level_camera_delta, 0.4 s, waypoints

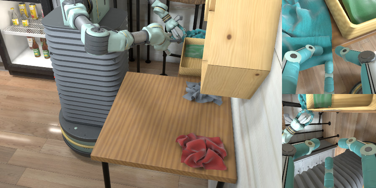R 127 687 1280, 28 63 72, -54 72 -43, 40, tips 0 -28 147, 24 14 147, -24 14 147. L 266 837 1648, 59 71 -38, -18 -35 -92, 28, tips 0 22 147, 19 -11 147, -19 -11 147. Base. Camera 846, 0 62 79, 100 0 0

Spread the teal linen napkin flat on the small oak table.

R500500500500500500501i499499500m500500500 L512502496500500500501t500500499i500499500m500500501 B500500500
